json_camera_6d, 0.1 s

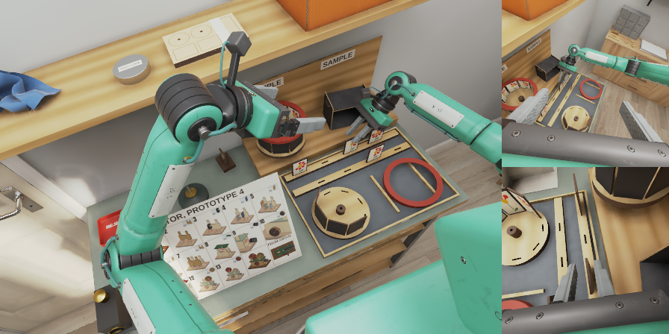R 340 -104 1038, -49 66 57, -38 -74 55, 26. L 74 -105 548, 75 -14 65, 60 56 -57, 110. Base. Camera 958, -13 -55 -82
{"right": {"position": [0.340, -0.104, 1.038], "rotation": [-0.788, -0.058, -0.613, -0.375, -0.745, 0.552], "gripper": 0.026}, "left": {"position": [0.074, -0.105, 0.548], "rotation": [0.284, -0.819, -0.498, 0.600, 0.557, -0.574], "gripper": 0.110}, "base": [0.000, 0.000, 0.000]}

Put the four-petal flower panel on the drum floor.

{"right": {"position": [0.343, -0.093, 1.059], "rotation": [-0.791, -0.053, -0.609, -0.376, -0.744, 0.553], "gripper": 0.026}, "left": {"position": [0.074, -0.105, 0.548], "rotation": [0.284, -0.819, -0.498, 0.600, 0.557, -0.574], "gripper": 0.110}, "base": [0.000, 0.000, 0.000]}
